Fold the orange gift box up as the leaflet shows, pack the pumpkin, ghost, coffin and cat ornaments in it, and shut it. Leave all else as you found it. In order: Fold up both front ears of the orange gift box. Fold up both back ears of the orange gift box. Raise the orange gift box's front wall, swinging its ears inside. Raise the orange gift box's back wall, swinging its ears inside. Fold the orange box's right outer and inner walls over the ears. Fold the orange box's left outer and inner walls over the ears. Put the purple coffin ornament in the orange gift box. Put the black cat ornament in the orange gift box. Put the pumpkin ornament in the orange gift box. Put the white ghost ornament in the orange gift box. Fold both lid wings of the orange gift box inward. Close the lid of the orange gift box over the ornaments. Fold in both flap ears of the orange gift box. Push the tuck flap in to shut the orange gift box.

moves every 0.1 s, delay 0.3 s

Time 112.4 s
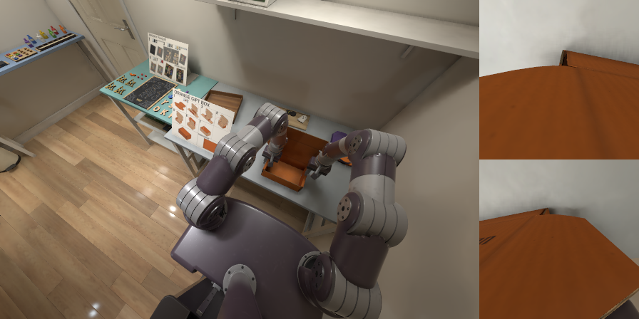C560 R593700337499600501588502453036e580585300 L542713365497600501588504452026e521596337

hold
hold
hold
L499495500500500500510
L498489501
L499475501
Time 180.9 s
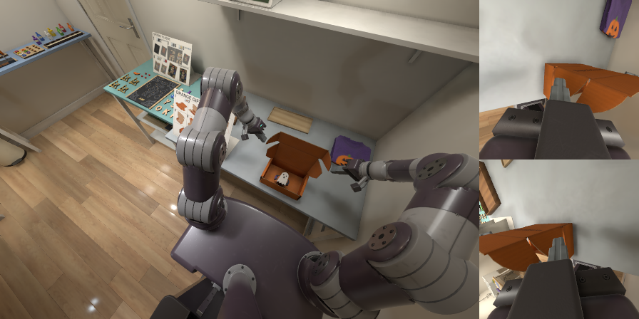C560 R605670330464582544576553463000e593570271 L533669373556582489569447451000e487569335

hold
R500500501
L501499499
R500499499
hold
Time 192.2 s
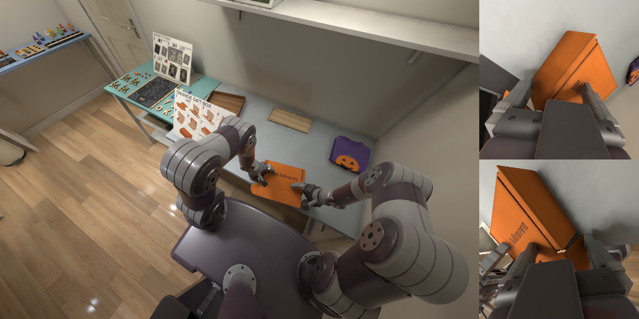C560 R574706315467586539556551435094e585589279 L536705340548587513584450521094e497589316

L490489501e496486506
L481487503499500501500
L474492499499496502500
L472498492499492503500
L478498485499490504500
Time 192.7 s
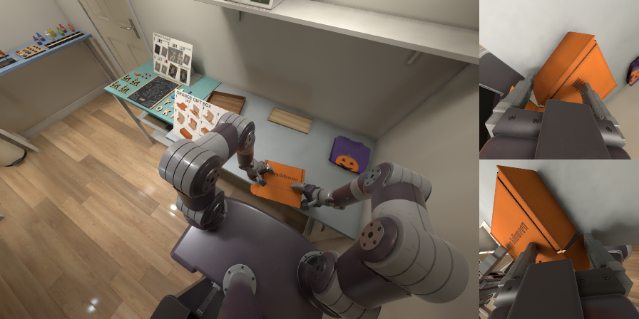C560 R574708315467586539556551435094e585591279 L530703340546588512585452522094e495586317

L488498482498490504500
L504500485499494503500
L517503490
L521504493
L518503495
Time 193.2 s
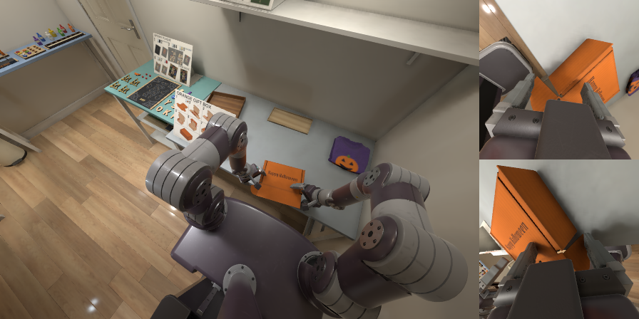C560 R574707315467586539556551435094e585590279 L523702334539590516583457535094e492583311

L513503496
L509504497
L505505498
L502505499
L500505500
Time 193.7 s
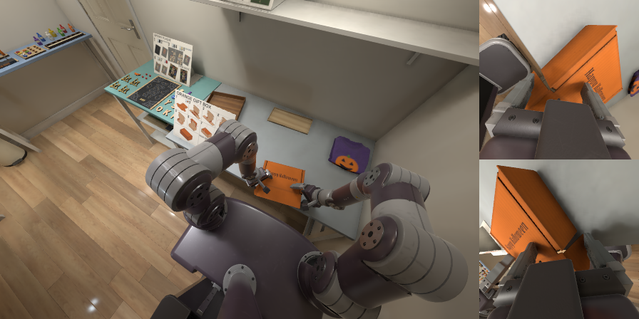C560 R574707315467586539556551435094e585590279 L532704331539591517584458535094e497586307

R500503499 L500505500
R500498499
R500494498499499498500
R498493497502493497500
R496494494505487495500
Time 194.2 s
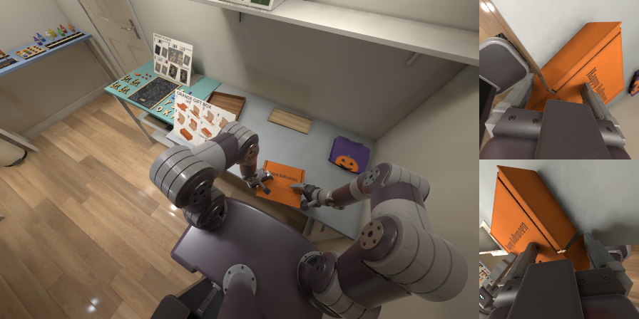C560 R574707315468586538556550434094e585590279 L532706331540590517583456534094e497587308

R494497491506484495500
R494498491507483495500
R495498492507483495500
R495497493507483494500
R495497492506483494500
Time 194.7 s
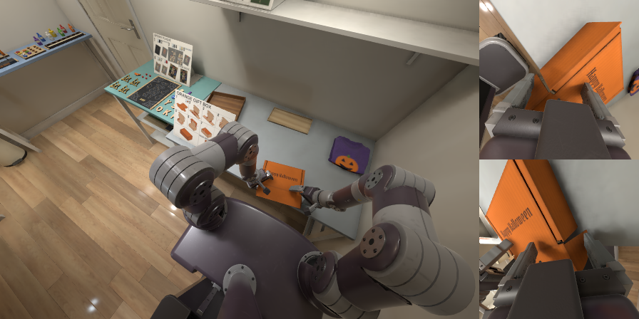C560 R572705311466586539573550453094e583588275 L532706331541590517583456534094e497587308

R495498492506484495500
R497499495504490498500
hold
hold
hold
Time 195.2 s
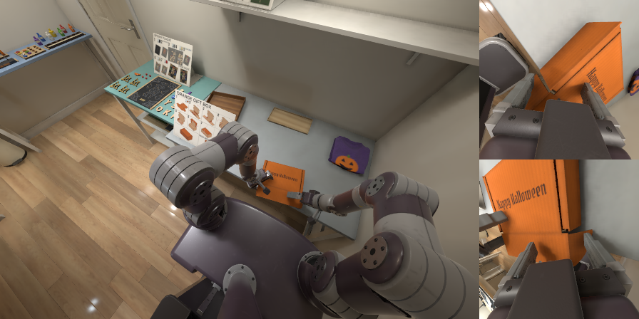C560 R569703308463585538587546481094e582588271 L532706331541590517583456534094e497587308

hold
hold
R500500501
hold
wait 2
R493502502500500498500 L500505499499498500500
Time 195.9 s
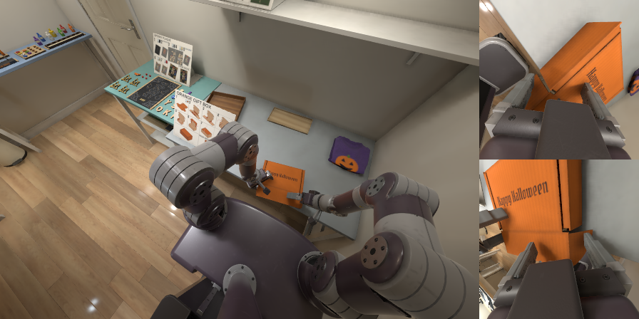C560 R569704308463585538586547481094e582588272 L532706331541590517583456534094e497587308

R487505504499501497500 L500506499500497499500
R489506503
R496507501 L499505499499499502500
R500508500
R500508500
R500505500500499501500 L499505499499499501500
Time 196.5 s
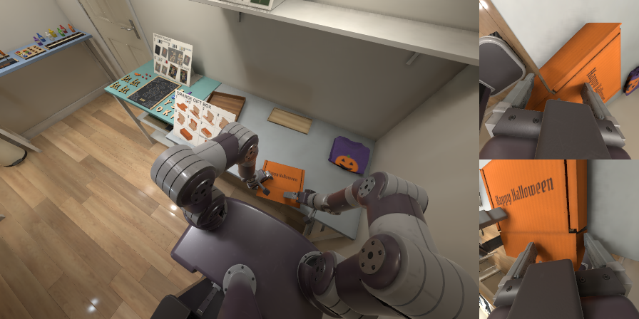C560 R566706309466586538588544480094e578589273 L533706331543588519581453535094e498588309

R500504500501499502500 L499506499500499499500
R499505501501499504500 L500507500501500497500
R499506502502498506500 L501508500502500494500
R498506503503498507500 L502509500503499492500
R497506503503498507500 L503509501503499492500e505517514
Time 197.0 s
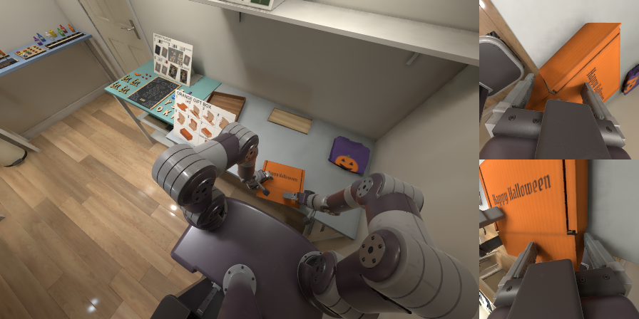C560 R566708309462584539586547481094e580592274 L533707331546586521579449535094e498590310

R497504502502499505500 L503508501501499495500e506513511
R496503502
hold
hold
R497501500499501498500 L502505500496498504500
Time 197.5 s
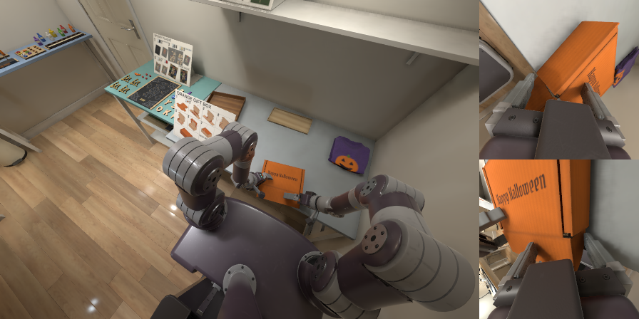C560 R566709310454579540582555486094e585596274 L533708331556579525573438530094e498594315

R498500500497502494500 L500503499494498509500
R498499498496502490500 L499501497494499511500
R500497498496503488500 L499501498494499512500
R500498498497502491500 L499501498494500512500
R500499499 L499501498494500511500
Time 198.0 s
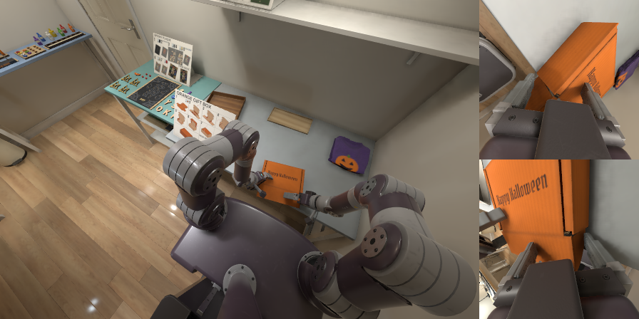C560 R566708310459583539585550482094e581592273 L533707331550583523576445534094e500590314

hold
L500504499498501504500
R501502500500500499500 L500504499
R501504500499501497500e498500504
R502504500497502493500e491497505 L500504499498500503500
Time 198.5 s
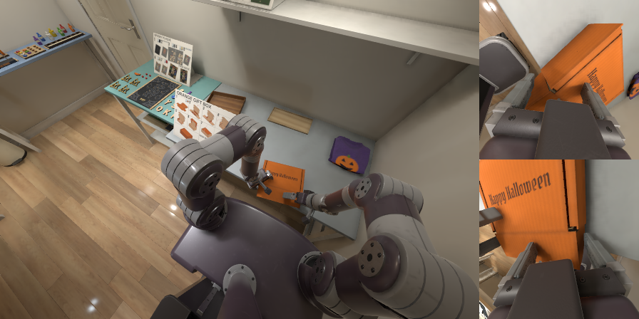C560 R566707309468587537589541479094e577589272 L532706331538591518582458538094e502585313

R502502499496503489500 L500503499497500505500
R502500498495503487500 L499502499496501508500
R502500498495503488500 L499501498495501510500
R501501498 L499500498494501512500
R501503499498500497500 L499501499495501511500
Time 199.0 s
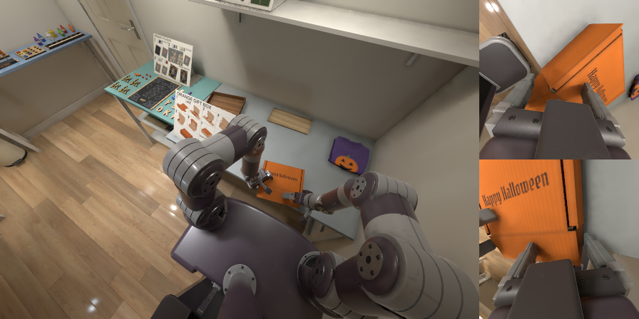C560 R567708309479591535592531474094e571588272 L532706331535592516584461538094e504585313

L500504501498505503500
L501508502501509495500
L502509504502510491500
L502510504503511490500
L503510504503511490500
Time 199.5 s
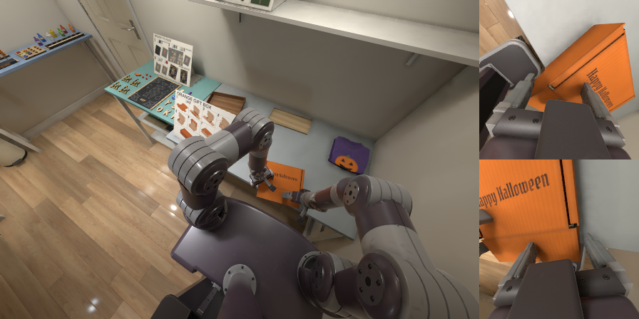C560 R567707309487593533593523472094e568587271 L532705331528595511589470536093e506583316

L503509504502509491500
L502507502501505496500
L501506501500502500500
hold
Re500500509 Le509500507
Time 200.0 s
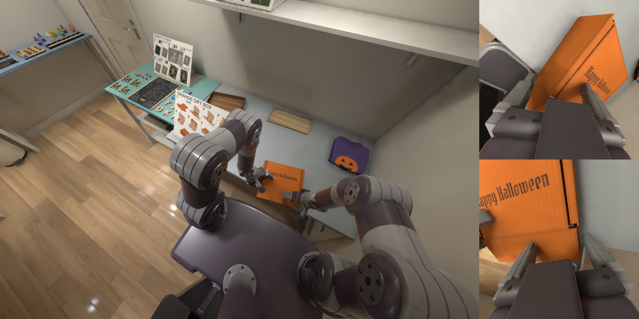C560 R567707308487593533593523472094e568587271 L533707333549587510585450517094e500589322

L500504500
hold
Re498503500 Le506501503
hold
hold
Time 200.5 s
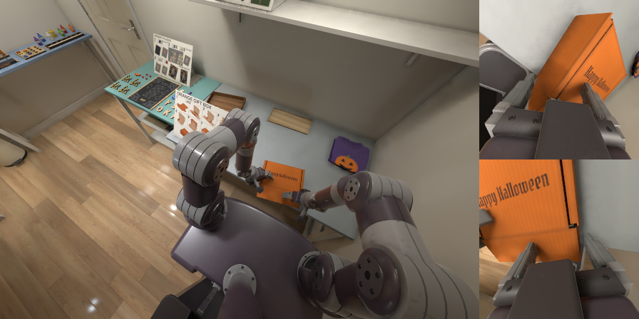C560 R567707308486593533593523472094e569586272 L533708333550586510584449516094e500589323

R499504497497502499500 L500505501499501502500
R498504494494504499500 L501505501499502502500
R497505491492506498500 L501505501499503502500
R496506488490507496500 L501506501499503502500
R496506487488507493500 L501506501500502501500
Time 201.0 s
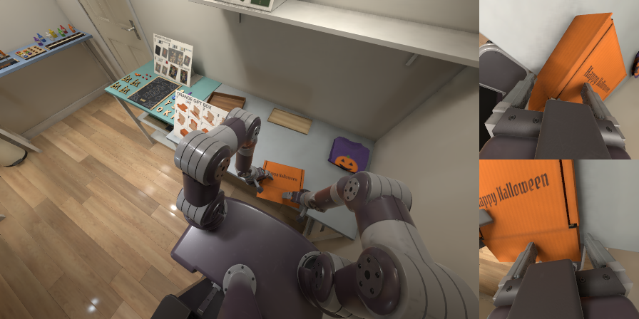C560 R566707308487594532592523470094e568586273 L533708333550586510584449516094e501590324

R497505488488506491500 L501506501500502502500
R498503490488505490500 L501506501499503502500
R496501492488504490468 L501506501499503502500
R487502499491502493500
R476505505495500497460
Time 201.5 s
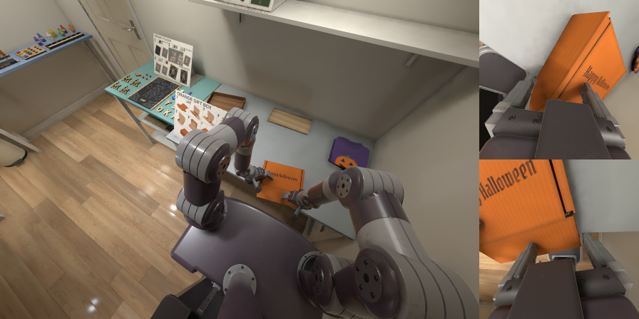C560 R565707304498598518589510455094e562584276 L533708334553585508584447511094e500591326

R467507509499497501466
R465508509501495504477
R471507510503494507500
R479506507504494508488
R484505506505494508500
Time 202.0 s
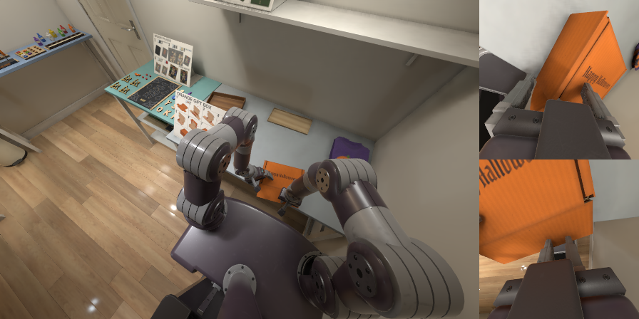C560 R553708305505599510589500454013e551584282 L533708334554584507583446509094e499591327

R486506506505494509500
R490509507506493511500
R495512509507491514500
R499513512507492516500
R502512514505495515500
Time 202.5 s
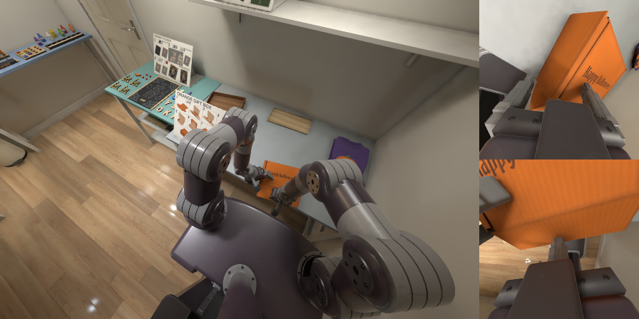C560 R543711309490598518592516464000e552588282 L533708334554584507584446509094e499591327

R504510514503497509500
R506507516
R506504517
R506502516501501500500
R506500514
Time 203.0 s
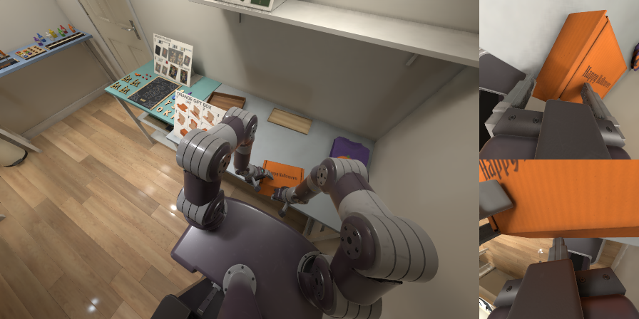C560 R543716314467591524589538476000e562596288 L533708334554584507583446510094e499591326

R505499513
hold
hold
hold
R501487490501500500510
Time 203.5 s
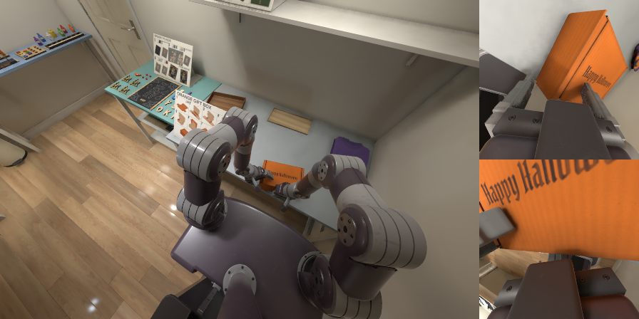C560 R545717319467591524589539476000e563597291 L533708335554584507583446510094e499591326

R503475477501500500519 L498502497
R509465477 L493486499500502504500
R517458487500500500516 L487467501501505505500
R524456493 L479460505503509505500
R530461496499499500515 L473464508505513506500
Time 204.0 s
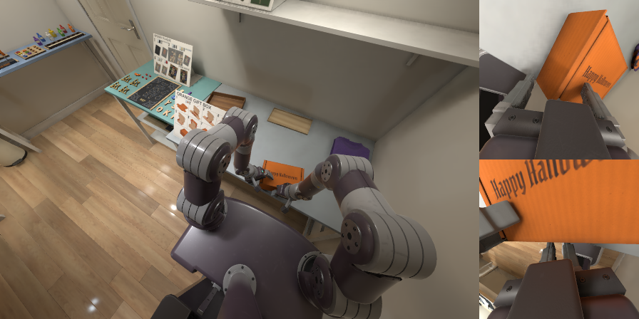C560 R546710313467591525589539476019e564588284 L532708334553585506584447510094e498588325

R538470500 L471468509506516507500
R545479504499499499514 L471469510506516507500
R549484506 L470469510505516507500
R550485506500499499515 L472471509505515507500
R550485506500498499500 L482482505503509504500
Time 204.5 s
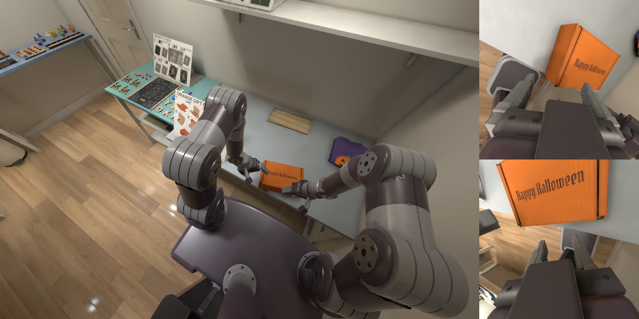C560 R562691312467591524589539477062e576571280 L520689338546589504588455487094e488568324

R550485505500498499515 L493494500501503502500
R550486505499499499500
R547487505499499498500 L500499499
R530492503
hold
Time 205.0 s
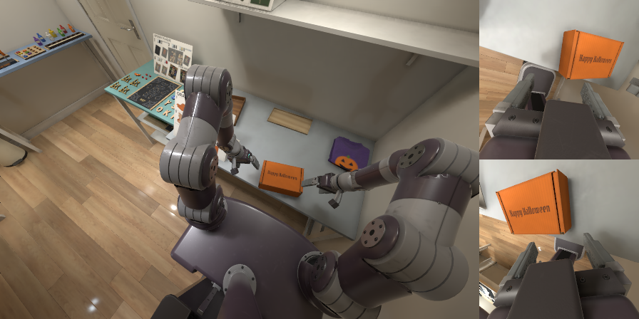C560 R588683315466591523590538480094e591568277 L510679341540592502588463470094e483560323

R501499499
hold
hold
hold
hold
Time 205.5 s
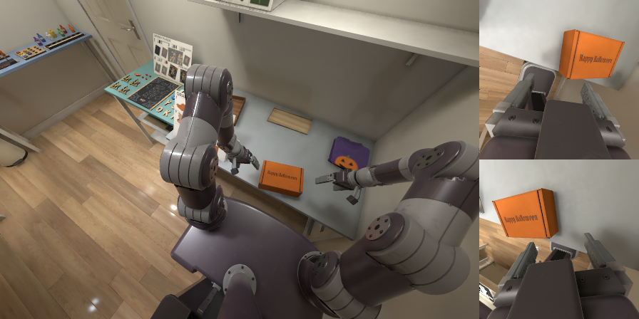C560 R598680316468592522591537480094e594568276 L510679341539592502588463470094e483559322

hold
hold
hold
hold
hold
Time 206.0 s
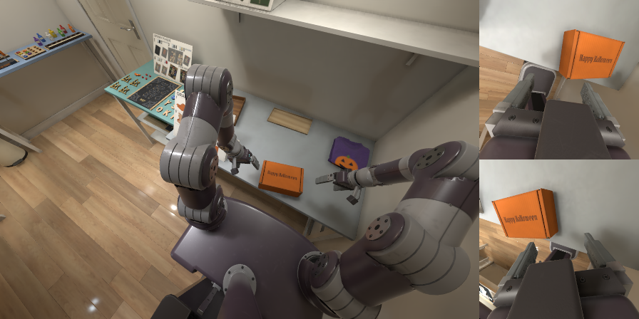C560 R598680316468592522591537480094e594568276 L510679341539592502588463470094e483559322

hold
hold
hold
hold
hold
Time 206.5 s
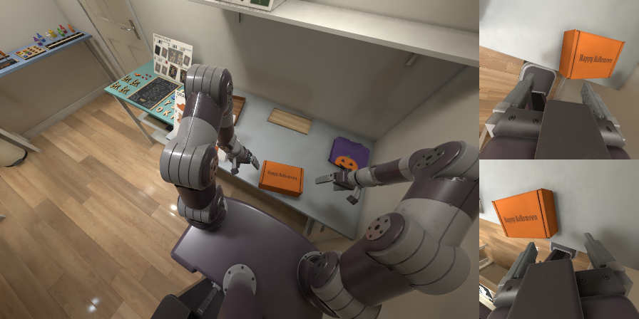C560 R598680316468592522591537480094e594568276 L510679341539592502588463470094e483559322

done
